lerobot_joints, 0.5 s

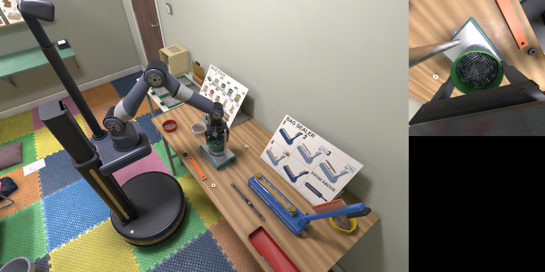R joints 34 52 74 0 54 81, 494 -290 134, -1 0 -100, -91 42 0, 103. Torso joints 535. Base. Camera 18 -979 1051, 34 60 -72, 83 -55 -6
{"j1.pos": 33.7, "j2.pos": 51.6, "j3.pos": 74.3, "j4.pos": -0.3, "j5.pos": 54.3, "j6.pos": 81.5, "grip.pos": 93, "t1.pos": 534.6, "forward.pos": 0.0, "left.pos": 0.0, "turn_left.pos": 0.0}

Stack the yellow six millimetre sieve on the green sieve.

{"j1.pos": 33.7, "j2.pos": 51.7, "j3.pos": 74.3, "j4.pos": -0.3, "j5.pos": 54.2, "j6.pos": 81.5, "grip.pos": 100, "t1.pos": 534.6, "forward.pos": 0.2, "left.pos": -0.2, "turn_left.pos": 0.0}
